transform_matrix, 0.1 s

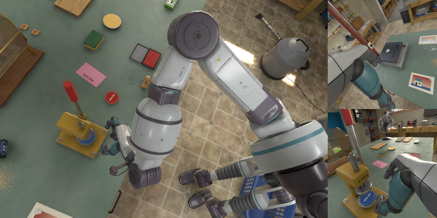R 617 -470 133, 51 -37 -77, -47 -88 12, 33, tips 23 21 138, 24 95 139, 8 54 93. L 847 -76 586, 0 0 -100, -100 0 0, 119, tips 22 14 152, 30 -130 154, 6 -130 154. Camera 648 -289 984, -32 -23 -92, -90 37 23
right matrix: 0.721 -0.466 0.513 0.617 -0.301 -0.877 -0.375 -0.470 0.624 0.116 -0.772 0.133; gripper: 0.033; thumb: 0.023 0.021 0.138; index: 0.024 0.095 0.139; middle: 0.008 0.054 0.093
left matrix: -0.001 -1.000 -0.004 0.847 -1.000 0.001 0.000 -0.076 0.000 0.004 -1.000 0.586; gripper: 0.119; thumb: 0.022 0.014 0.152; index: 0.030 -0.130 0.154; middle: 0.006 -0.130 0.154

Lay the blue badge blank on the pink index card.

right matrix: 0.619 -0.577 0.533 0.636 -0.398 -0.815 -0.421 -0.477 0.678 0.049 -0.734 0.088; thumb: 0.024 0.021 0.138; middle: 0.008 0.054 0.092
left matrix: -0.001 -1.000 -0.004 0.847 -1.000 0.001 0.000 -0.076 0.000 0.004 -1.000 0.587
